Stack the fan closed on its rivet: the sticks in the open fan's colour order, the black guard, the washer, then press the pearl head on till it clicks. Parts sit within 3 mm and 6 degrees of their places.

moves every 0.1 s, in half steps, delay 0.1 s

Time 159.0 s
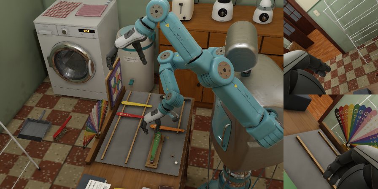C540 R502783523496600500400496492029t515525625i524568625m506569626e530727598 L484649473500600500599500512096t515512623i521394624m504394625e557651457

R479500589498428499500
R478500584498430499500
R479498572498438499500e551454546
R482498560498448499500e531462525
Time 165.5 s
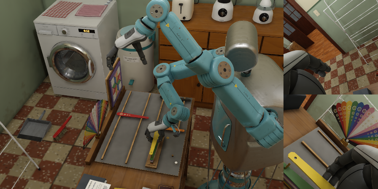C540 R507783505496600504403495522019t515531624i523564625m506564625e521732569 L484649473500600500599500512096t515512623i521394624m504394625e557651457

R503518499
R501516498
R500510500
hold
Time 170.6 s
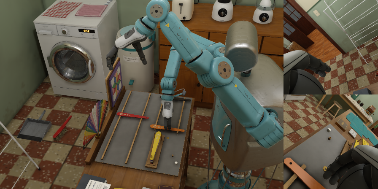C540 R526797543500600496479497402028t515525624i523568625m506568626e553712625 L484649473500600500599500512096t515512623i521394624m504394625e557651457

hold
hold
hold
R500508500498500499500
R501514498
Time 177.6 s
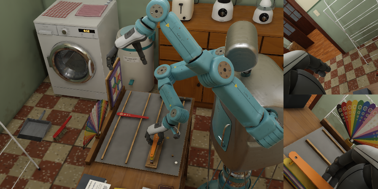C540 R506787505496600504402496518018t515529625i524562625m506561625e523735571 L484649473500600500599500512096t515512623i521394624m504394625e557651457

hold
hold
R500502500500502500500
R500502500500504500500
R501502498
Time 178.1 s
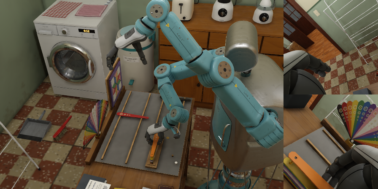C540 R506788505496600504402496518018t515529625i524562625m506561625e522734571 L484649473500600500599500512096t515512623i521394624m504394625e557651457

hold
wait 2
R500502500500502500500
R500506500
R500508500
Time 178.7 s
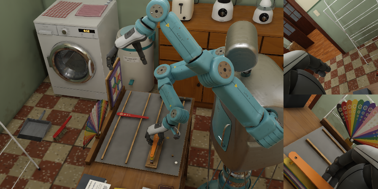C540 R506788505496600504402496519018t515529625i524562625m506561625e523735570 L484649473500600500599500512096t515512623i521394624m504394625e557651457

R500508500
hold
hold
hold
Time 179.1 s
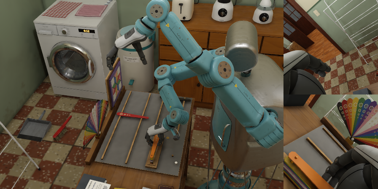C540 R506789505497600504402496520018t515529625i524562625m506561625e523735570 L484649473500600500599500512096t515512623i521394624m504394625e557651457

R500506500
R500512500
R500516500
R500514500t500505499m500498500
Rt500502500i500499500m500499500
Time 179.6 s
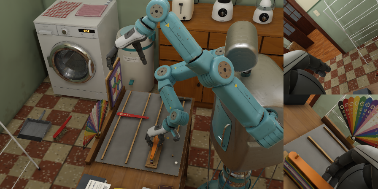C540 R506791505496600504402496519018t515529625i524562625m506561625e523736570 L484649473500600500599500512096t515512623i521394624m504394625e557651457

Rt500499500i500501500m500501500
Rt500498500i500502500
Rt500498500i500502500m500502500
Rt500498500i500503500m500503500
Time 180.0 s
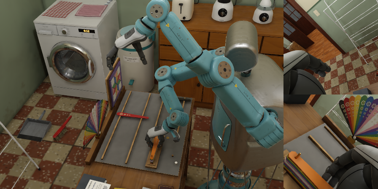C540 R506792505496600504402496519021t515527625i524563625m506562626e524737570 L484649473500600500599500512096t515512623i521394624m504394625e557651457

Rt500497500i500504500m500505500
Rt500498500i500504500
Rt500500499
hold
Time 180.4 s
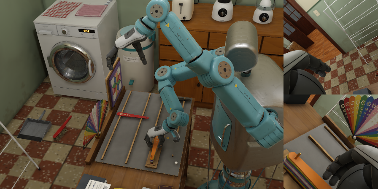C540 R506792505496600504402496519028t515524625i524567625m506567626e524737570 L484649473500600500599500512096t515512623i521394624m504394625e557651457

R499498502
R499482502
R496464507
R486454529
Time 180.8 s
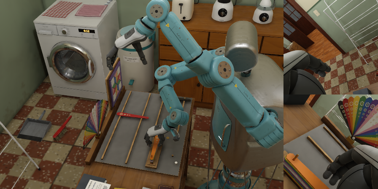C540 R506790505497600504402496519028t515525624i524568625m506568626e523736570 L484649473500600500599500512096t515512623i521394624m504394625e557651457

R473456559e499462564
R463474586e509460592
R456490603498496499500e526464610
R455498609498482499500e545464625
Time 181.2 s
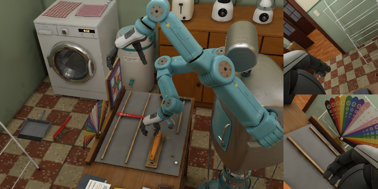C540 R500783519497600504402496519028t515525624i524568625m506568626e524730582 L484649473500600500599500512096t515512623i521394624m504394625e557651458

R456500603500464500500e561458629
R462500590500448500500
R467500576498438499500
R470500567498434496500
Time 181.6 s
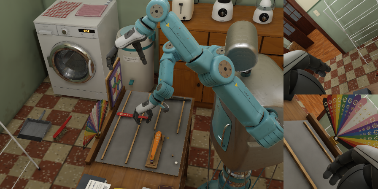C540 R492783539496600502401497490028t515525624i524568625m506568626e535721608 L484649473500600500599500512096t515512623i521394624m504394625e557651458

R472500561497434498500
R475500556497438501500
R479500551497440501500e527464525
R479498546498446499500
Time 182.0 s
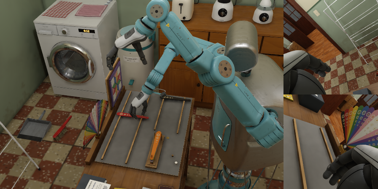C540 R487783552498600499415498447028t515525624i524568625m506568626e548715621 L484649473500600500599500512096t515512623i521394624m504394625e557651458

R477496542498452499500
R480500542500452500500
R480506545500450500500
R480516545498448499500e489530488
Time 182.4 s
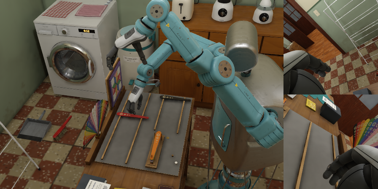C540 R482783562498600498439498421028t515525624i524568625m506568626e550710623 L484649473500600500599500512096t515512623i521394624m504394625e557651458

R480528542498446499500e478540479 Le496502495
R485550533498446499500
R488562521498454499500
R495554511500472500500
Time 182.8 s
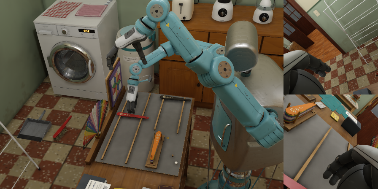C540 R479791569501600496472497404028t515525624i524568625m506568626e545718619 L484649473500600500599500512096t515512623i521394624m504394625e557651457

R499538504
R500520500
hold
hold
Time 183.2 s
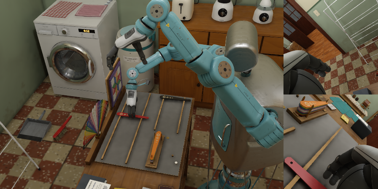C540 R478798570501600497480497402028t515525624i524568625m506568626e542723614 L484649473500600500599500512096t515512623i521394624m504394625e557651457

hold
R502508501
R502514501498502499500
R500516500
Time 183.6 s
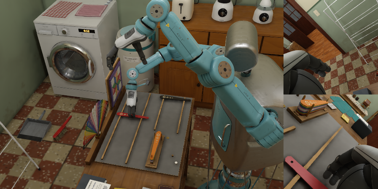C540 R478799570501600497480497402028t515525624i524568625m506568626e542723614 L484649473500600500599500512096t515512623i521394624m504394625e557651457

R499516502
R500512500
R500510500t500502500i500497500m501496499
Rt500504500i500495500m501494499
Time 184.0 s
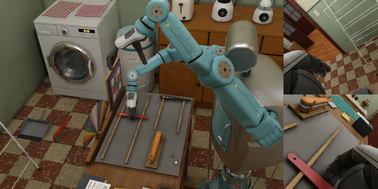C540 R478801570501600496479496402028t515525624i524568625m506568626e542725613 L484649473500600500599500512096t515512623i521394624m504394625e557651457

Ri500495500m500495500
Rt500503500i500495500m500497500
Rt500499500i500499500m499500500
Rt500503499i499499499m500498499
R500496500
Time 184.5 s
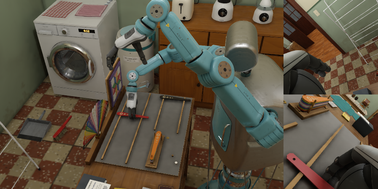C540 R478802570501600496479496402020t515528624i524562626m506563625e541725613 L484649473500600500599500512096t515512623i521394624m504394625e557651457

R500480500t500505499i500498499
R503458495t500504500i500498500
R510436478e508462520
R520426455
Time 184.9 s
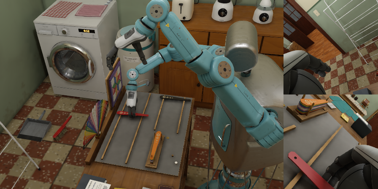C540 R478798570501600496479496402019t515529624i524562625m507562625e542723614 L484649473500600500599500512096t515512623i521394624m504394625e557651457

R533442424500506500500t500504499m500497499
R544468404500514500500
R539486411500526500500
R532492430500540500500
